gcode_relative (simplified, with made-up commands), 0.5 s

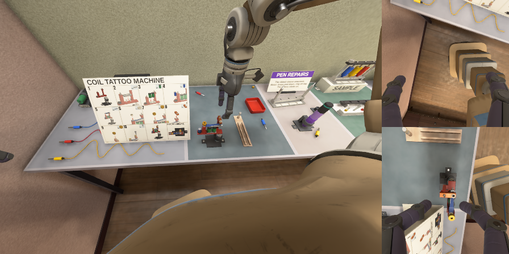R 340 -254 1032, 0 0 -100, -94 33 0, 45, tips 0 -31 146, 0 31 147. L 284 299 1165, 0 0 -100, 0 -100 0, 126, tips 0 75 146, 0 -74 147. Base. Camera 89 -27 1357, 55 -23 -81, -38 -92 0

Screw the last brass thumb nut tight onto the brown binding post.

T1 G91 G1 X-0.6 Y0.4 Z0.9 A0.0 B0.0 C0.0 S44.8
T2 G91 G1 X-0.9 Y0.0 Z0.3 A-0.2 B0.0 C0.0 S126.1
M100 (base) -12.6 -69.5 5.6
